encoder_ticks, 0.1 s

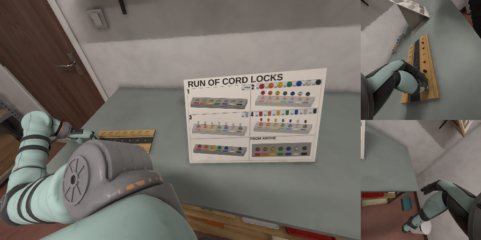R joints 104 82 -65 132 -129 102 -136, 428 -185 278, -1 0 -100, 100 0 -1, 81, tips 13 -10 103, 18 89 104, 3 90 105. L joints -47 29 81 76 137 -120 -44, -94 645 25, 0 0 -100, -99 11 0, 3, tips 12 -31 105, 20 -46 105, 5 -48 105. Torso joints 228. Base. Head 62 39. Camera 104 77 517, 26 68 -68, 88 -46 -13
3231,2976,1309,3550,575,3213,505,81,13,-10,103,18,89,104,3,90,105,1512,2374,2971,2917,3602,679,1542,3,12,-31,105,20,-46,105,5,-48,105,228,0,0,2048,2759,2496

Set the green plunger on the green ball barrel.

3231,2976,1309,3550,575,3213,505,81,13,-10,103,18,89,104,3,90,105,1497,2378,2972,2927,3619,679,1553,1,12,-32,104,19,-45,105,5,-48,104,228,0,0,2048,2758,2496
